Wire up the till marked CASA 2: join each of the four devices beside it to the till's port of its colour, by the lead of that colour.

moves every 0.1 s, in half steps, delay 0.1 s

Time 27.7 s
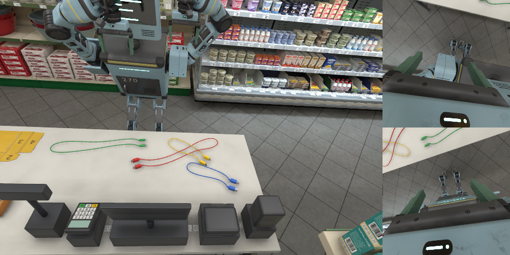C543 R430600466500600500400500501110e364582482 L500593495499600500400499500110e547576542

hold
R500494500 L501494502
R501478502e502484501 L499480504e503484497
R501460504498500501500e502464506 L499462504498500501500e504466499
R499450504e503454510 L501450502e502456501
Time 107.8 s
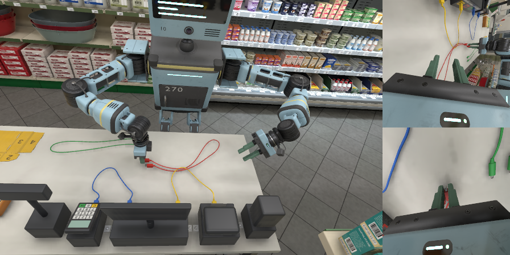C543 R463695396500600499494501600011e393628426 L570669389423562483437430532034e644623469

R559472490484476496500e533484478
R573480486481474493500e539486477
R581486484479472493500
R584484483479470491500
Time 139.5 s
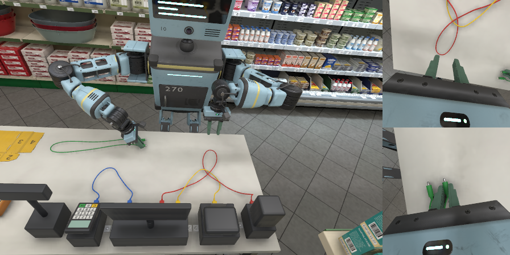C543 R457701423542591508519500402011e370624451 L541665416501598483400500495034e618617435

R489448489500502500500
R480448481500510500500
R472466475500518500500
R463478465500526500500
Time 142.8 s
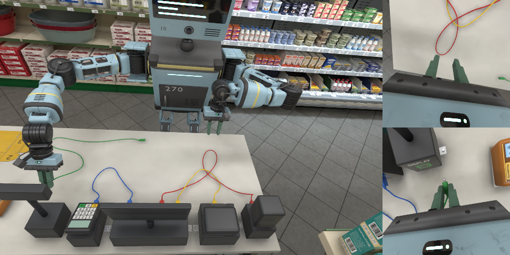C543 R382686350502590457400500494011e372619448 L541665416501598483400500495034e618617435

R554528477e527500463
R559530467
R550520463
R529512471
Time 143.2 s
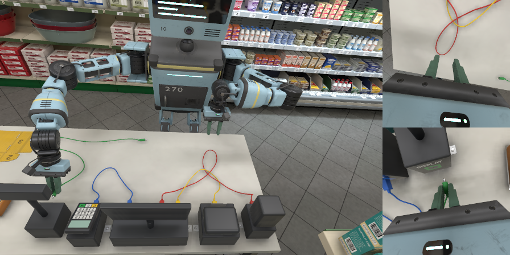C543 R391691345502591458400500495011e377619441 L541665416501598483400500494034e618617435

R509504481
R501500489
R500500494
hold
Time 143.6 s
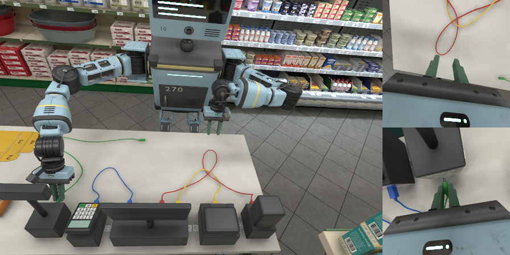C543 R395692340502591458400500495011e381621437 L541665416501598483400500495034e618617435

hold
hold
R501500498
R502500493
R501500489
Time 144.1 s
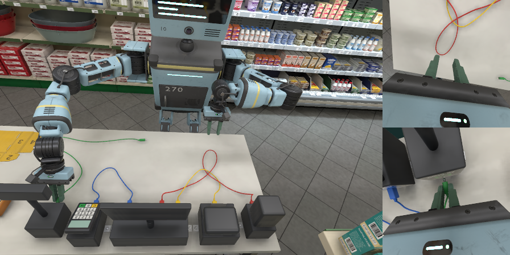C543 R395692340502591458400500495011e382621436 L541665416501598483400500495034e618617435

R501500487
R500500484
R502500479
hold
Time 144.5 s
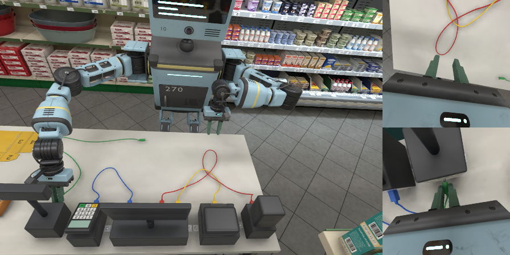C543 R395692338502591459400500495011e384622434 L541665417501598482400500495034e618617435

R500500484
hold
hold
R501500473496502499500
R502500464
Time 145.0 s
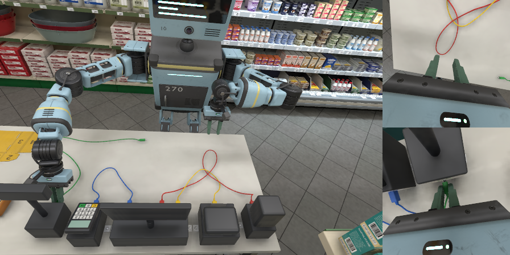C543 R395692338502592460400500495011e385622433 L541665417501598482400500495034e618617435

hold
hold
hold
R501500487
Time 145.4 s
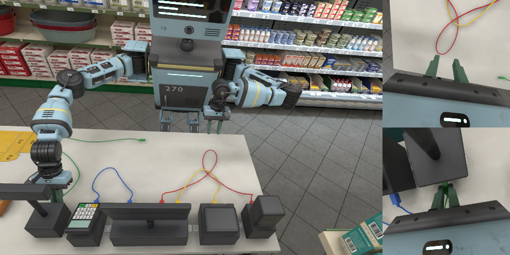C543 R395692336502592461400500495011e387623431 L541665417501598482400500495034e618617435

R500500500
R501500504
hold
hold
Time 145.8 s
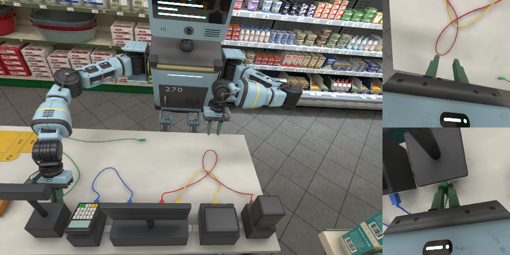C543 R395692336502591458400500496011e384622433 L541665416501598483400500494034e618617435

R501500502500500500523
hold
R501498502
hold
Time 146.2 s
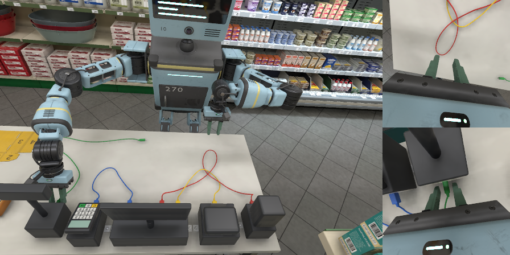C543 R395692337502591458400500496034e384622433 L541665416501598483400500494034e618617435

R501496502e500492500
R500476516e485478514
R505456532500498500500e471470531
R512456544500492500500e465476537
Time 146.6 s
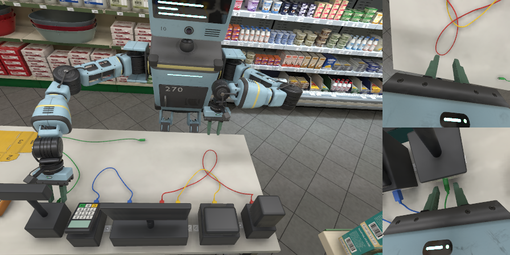C543 R396689339502591458400500496034e383620435 L541665416501598483400500495034e618617435

R520466548500486500500e466478541
R525486551502476499500
R531492552500468500500
R537502558500464500500
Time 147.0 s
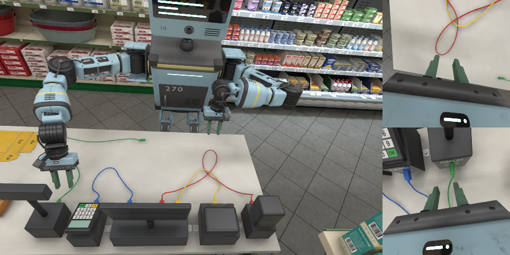C543 R400683350508591459402500482034e376615444 L541665416501598483400500495034e618617435

R541502563500462500500
R542502567500462500500
R544502569500462500500
R544504567502464499500
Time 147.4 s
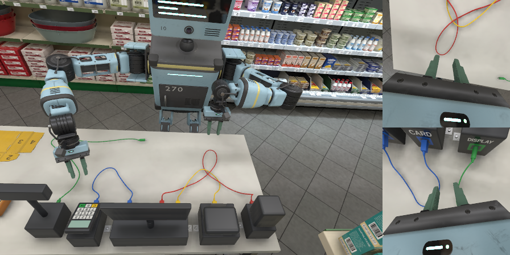C543 R409683364518591462411499455034e369617453 L541665416501598483400500495034e618617435

R544506567502464499500
R544506567500464500500e485502529
R544506567500464500500e487500527
R544506567502462499500e488504524 Le502494501
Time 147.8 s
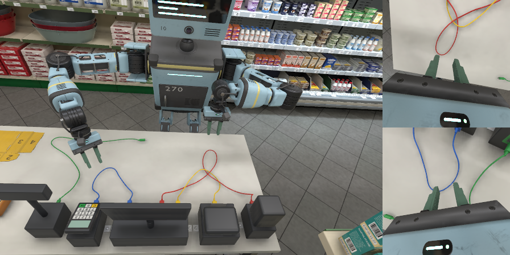C543 R419684379528591469426499433034e365618460 L541665416501598483400500494034e618617435

R542506567502462499500e491510521
R544506567499464498500e491504521
R544512569502464499500
R544506567502464499500
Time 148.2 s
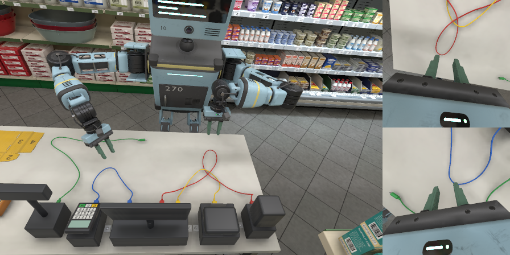C543 R428686394536591478448500415034e363619465 L541665416501598483400500495034e618616435

R544506567500462500500
R544510567500462500500
R544510567500464500500
R544510567502464499500
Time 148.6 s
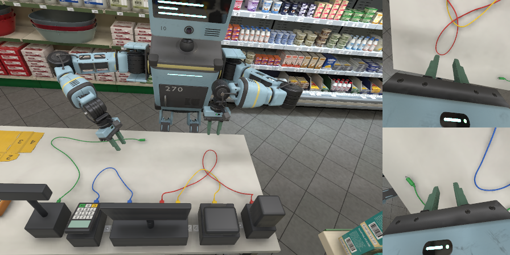C543 R438687409540591489474500403034e362621467 L541665416501598483400500495034e618616435

R544508567502464499500
R544508567500464500500
R541510565500464500500e506496484
R537510558500468500500e509492479
